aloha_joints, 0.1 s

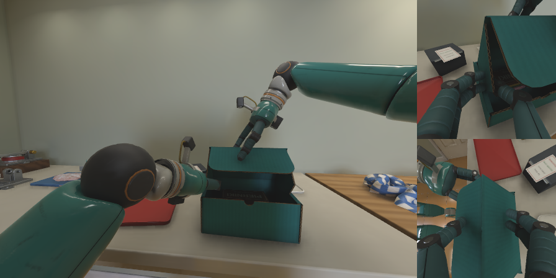R joints 80 27 -29 57 84 -100 43, 567 -40 185, -11 52 -85, 99 -1 -13, 70, tips 0 -45 146, 12 42 147, -12 42 147. L joints 25 4 -18 117 1 -63 97, 548 45 112, 87 -32 -38, -36 -93 -3, 0, tips 0 9 146, 12 -9 146, -12 -7 145. Torso joints 484. Base. Camera 200 9 255, 99 9 -9, 9 -100 0
[0.440, 0.070, -0.312, 2.035, 0.013, -1.105, 1.699, 0.00, 0.000, 0.009, 0.146, 0.012, -0.009, 0.146, -0.012, -0.007, 0.145, 1.390, 0.470, -0.501, 0.996, 1.461, -1.747, 0.742, 0.55, 0.000, -0.045, 0.146, 0.012, 0.042, 0.147, -0.012, 0.042, 0.147, 0.484, 0.000, 0.000, 0.000]

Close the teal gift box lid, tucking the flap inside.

[0.441, 0.071, -0.311, 2.037, 0.016, -1.108, 1.697, 0.00, 0.000, -0.001, 0.141, 0.012, -0.001, 0.143, -0.012, -0.006, 0.145, 1.385, 0.464, -0.508, 0.981, 1.450, -1.735, 0.726, 0.55, 0.000, -0.044, 0.146, 0.012, 0.042, 0.147, -0.012, 0.042, 0.147, 0.484, 0.000, 0.000, 0.000]
